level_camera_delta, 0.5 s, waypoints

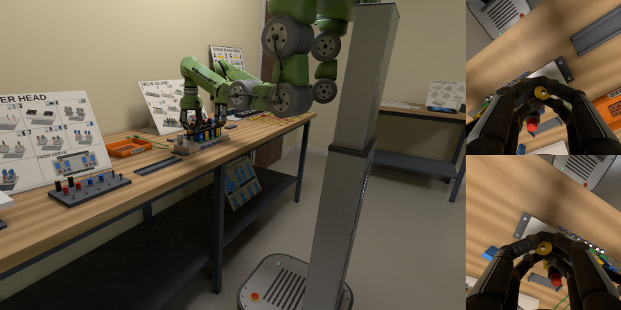R -48 297 1306, 0 100 0, -6 0 -100, 0, tips 20 -2 144, 18 5 144, -18 5 145, -18 -6 145. L -166 296 1126, 0 100 0, -92 0 -40, 0, tips 20 -1 143, 18 -7 146, -18 -4 145, -18 7 146. Base. Camera 397, 1 34 94, 100 -4 0

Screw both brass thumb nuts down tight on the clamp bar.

R499500500500628500500t499509495i500483491m500480489r500520490 L498501499500636500500t499492496i500520489m500519490r500479488 B500500500
